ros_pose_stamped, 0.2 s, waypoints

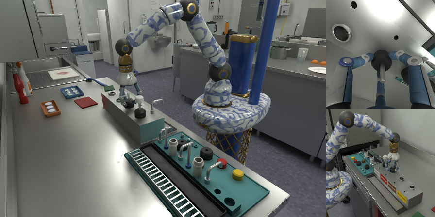R 466 -241 1036, 0 0 -100, 11 99 0, 43, tips 0 -27 146, 28 14 146, -27 15 146. Base. Camera 993 511 1429, -64 -63 -43, -70 72 -1
pose: {position: {x: 0.4659, y: -0.2408, z: 1.0362}, orientation: {x: 0.056, y: 0.998, z: -0.001, w: 0.001}}
gripper: {position: 0.0430}
thumb: {thumb_x: 0.0000, thumb_y: -0.0269, thumb_z: 0.1460}
index: {index_x: 0.0277, index_y: 0.0139, index_z: 0.1458}
middle: {middle_x: -0.0265, middle_y: 0.0152, middle_z: 0.1457}
base: {forward: 0.0000, left: 0.0000, turn_left: 0.000}

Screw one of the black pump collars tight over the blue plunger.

pose: {position: {x: 0.4672, y: -0.2403, z: 1.0356}, orientation: {x: 0.279, y: 0.960, z: -0.001, w: 0.004}}
gripper: {position: 0.0285}
thumb: {thumb_x: 0.0000, thumb_y: -0.0132, thumb_z: 0.1405}
index: {index_x: 0.0053, index_y: 0.0062, index_z: 0.1368}
middle: {middle_x: -0.0061, middle_y: 0.0043, middle_z: 0.1370}
base: {forward: 0.0008, left: -0.0002, turn_left: 0.000}
